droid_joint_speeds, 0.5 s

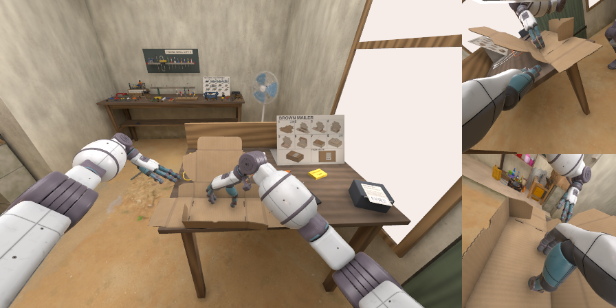R joints 70 18 -39 91 61 -81 -30, 748 37 843, 0 1 -100, 28 96 1, 70, tips 21 13 153, 29 103 154, 6 104 154. L joints 98 26 -46 18 90 -94 -104, 890 400 827, -1 -4 -100, 2 100 -4, 35, tips 73 -128 92, 38 -177 119, 6 -189 126. Torso joints 435. Base. Head 0 31. Camera 227 0 1412, 85 0 -52, 0 -100 0

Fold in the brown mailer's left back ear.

[0.00, 0.00, 0.00, -0.01, 0.00, 0.00, -0.01, 0.42, 0.000, 0.000, 0.000, 0.000, 0.000, 0.000, 0.000, 0.000, 0.000, -0.14, 0.14, 0.09, 0.38, -0.02, -0.01, 0.19, 0.71, 0.000, 0.000, 0.000, 0.000, 0.000, 0.000, 0.000, 0.000, 0.000, 0.001, 0.000, 0.000, 0.000, 0.00, 0.00]
